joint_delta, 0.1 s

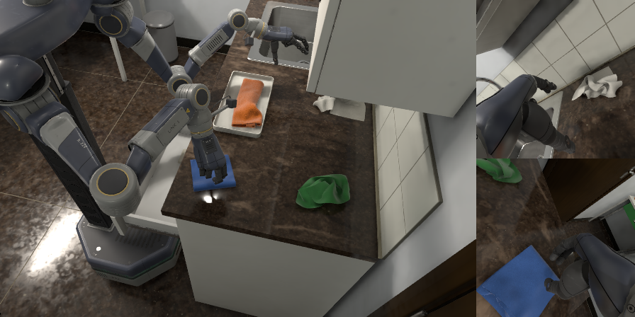R joints 23 80 -86 96 54 -109 114, 485 -111 978, -10 8 -99, 66 -74 -13, 33, tips 14 23 124, 24 71 125, 6 71 125, -10 40 66, -22 39 60. L joints 16 38 17 89 15 -64 -24, 633 420 1043, 49 9 -87, -85 -16 -50, 96, tips 15 12 123, 24 -104 125, 6 -106 125, -10 -41 65, -21 -39 59. Torso joints 604. Base. Camera 658 -655 1761, -11 61 -79, 97 23 3

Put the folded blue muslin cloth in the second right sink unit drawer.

R492524473485533506560501t500500500i500500500m500500500r500500500l500500500 L500500500500500501500500t500501500i500498499m500501500r500500500l500500500 B500500500
